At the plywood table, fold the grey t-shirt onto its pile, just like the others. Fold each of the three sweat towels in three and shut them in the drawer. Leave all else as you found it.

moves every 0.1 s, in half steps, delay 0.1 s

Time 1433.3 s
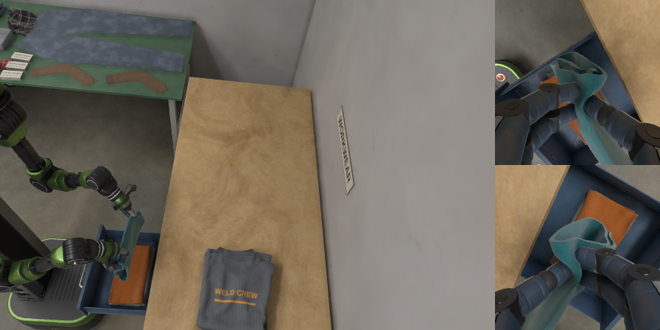C555 R403857375521598499417517447002t500487644i512506646m488506645e304849359 L405856428521598499577483438001t500512645i512494646m488495646e310848466

B494472500
B496483500
B498493500
hold
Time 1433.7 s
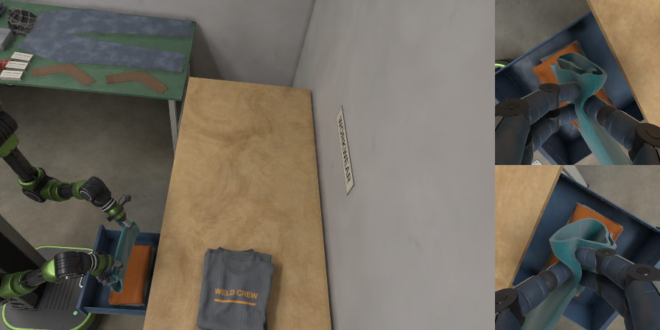C555 R400857365521598499417517447002t500487644i512506646m488506645e300849347 L403856418521598499577483438001t500512645i512494646m488495646e307848454

hold
hold
hold
hold
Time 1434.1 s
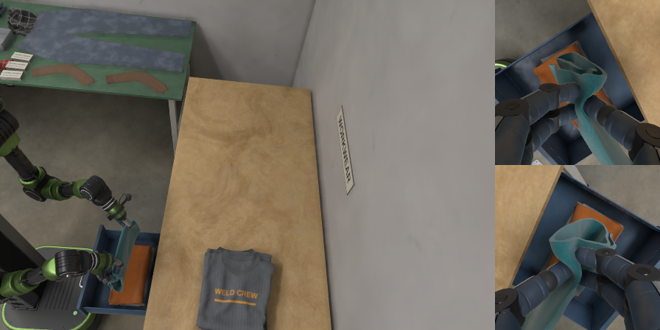C555 R400857366520598498417516447002t500487644i512506646m488506645e300849347 L403857419520598498577483439001t500512645i512494646m488495646e307848454

hold
hold
hold
hold
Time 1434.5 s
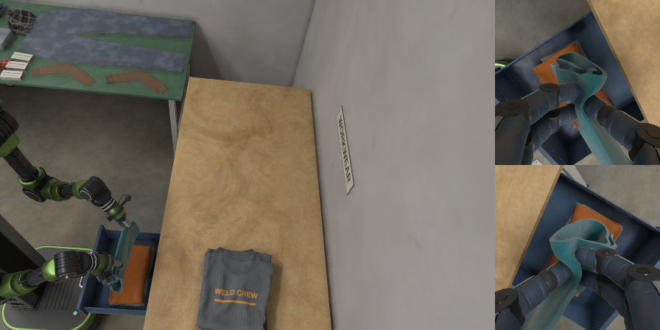C555 R400857366520598499417517447002t500487644i512506646m488506645e300849347 L403857419521598499577483439001t500512645i512494646m488495646e307848454

hold
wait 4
R496500501 L496502499
R494504499 L492504499
R488508498 L488510498
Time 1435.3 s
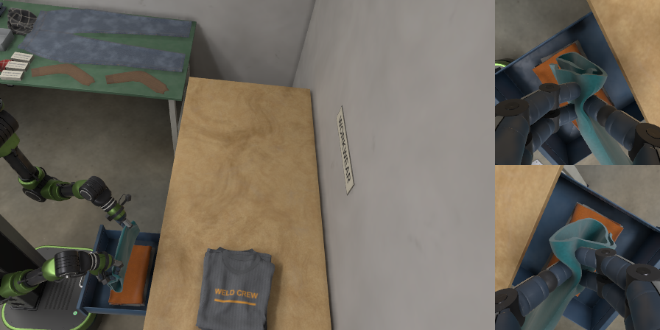C555 R400857366520598499417517447002t500487644i512506646m488506645e300849347 L403857419521598499577483439001t500512645i512494646m488495646e307848454

R484514498 L482514500
R476522497500498502500 L476522499500500502500
R472528498 L470528498
R468534496502498502500 L466534496502498502500
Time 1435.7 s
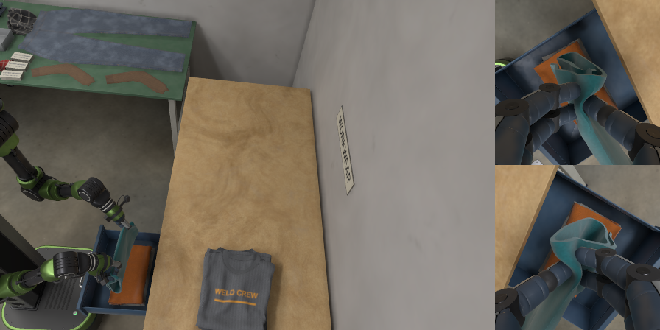C555 R398859366520598499417516447002t500487644i512506646m488506645e297849346 L401859418520598499577483439001t500512645i512494646m488495646e304849455

R466540496 L464538495502498502500
R466542496502500502500 L462542495
R466544498 L464544497500498502500
R468544498500498502500 L466544498499498504500
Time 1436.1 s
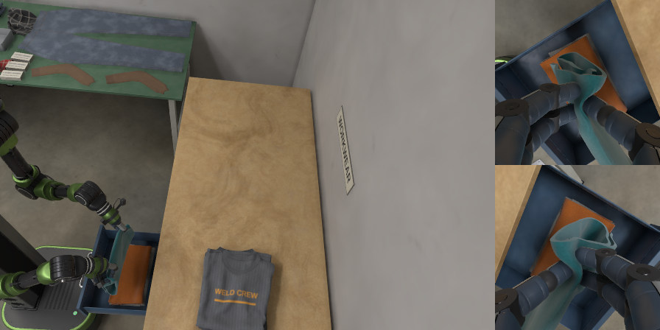C555 R393865365519598499417516446002t500487644i512506646m488506645e290849345 L395865418519598499578485439001t500512645i512494646m488495646e298849457

R468544498500498502500 L466544498
R468546498501498504500 L466546498499498504500
R468548498 L464548497
R468550498 L466550498500498502500
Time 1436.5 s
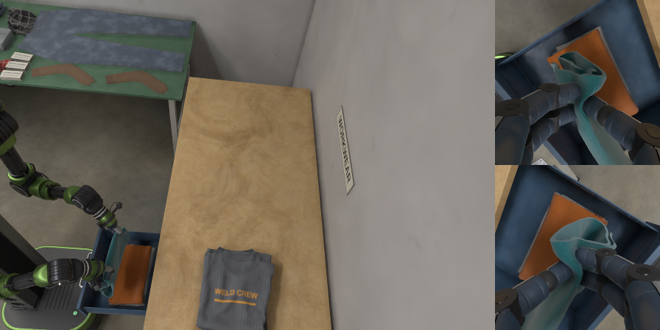C555 R388872365517598499417514446002t500487644i512506646m488506645e283848344 L390872417517599500579486440001t500512645i512494646m488495646e292848460

R470550498500500502500 L466550498500498502500
R472548498500500502500 L470550498499496504500
R476550499499500504500 L474550499
R484548500 L482548500
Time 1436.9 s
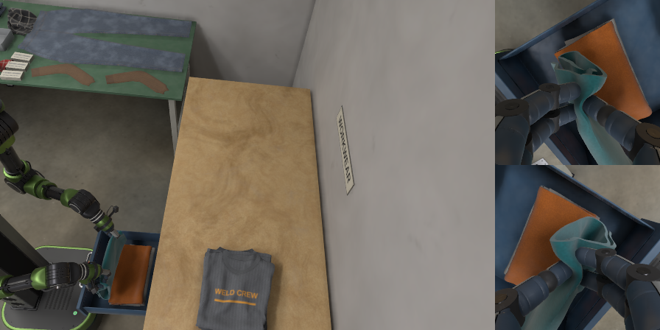C555 R383881364516599500417513445002t500487644i512506646m488506645e277847343 L385881417515599500580487441001t500512645i512494646m488495646e286848463

R492548499502502502500 L490548501500498502500
R502546498 L502546500500498502500
R512546500502502502500 L512546500500498502500
R524544499500502502500 L524544499500498502500
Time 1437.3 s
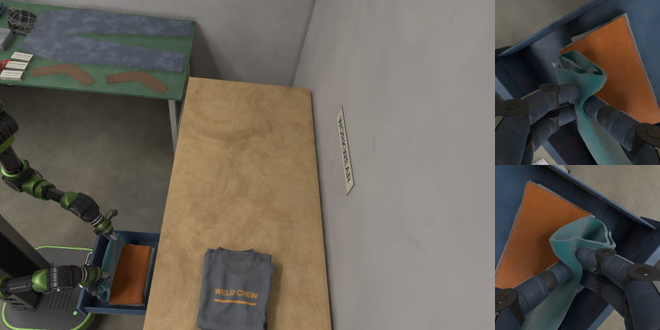C555 R382889364514599500417512446002t500487644i512506646m488506645e274846343 L383889417514599500581489442001t500512645i512494646m488495646e284847464

R532544500 L532544500
R538544499 L538542499
R540542499500502500500 L540542499500498502500
R538542499 L538542499
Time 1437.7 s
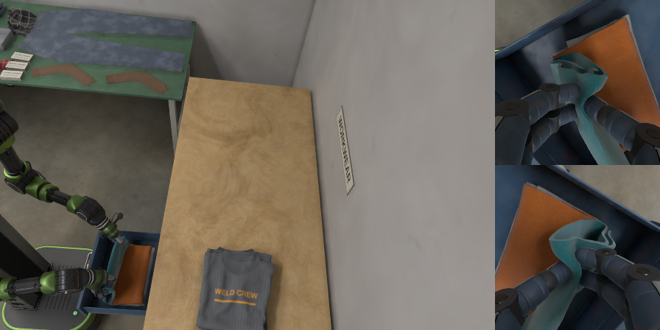C555 R386896364513599500416511447002t500487644i512506646m488506645e279847344 L388896417513599500581490443001t500512645i512494646m488495646e287848462

R538542499500502500500 L538542501
R534542498500502502500 L536542501500498500500
R534542498 L534542500
R533542498502502502500 L534542498500498502500
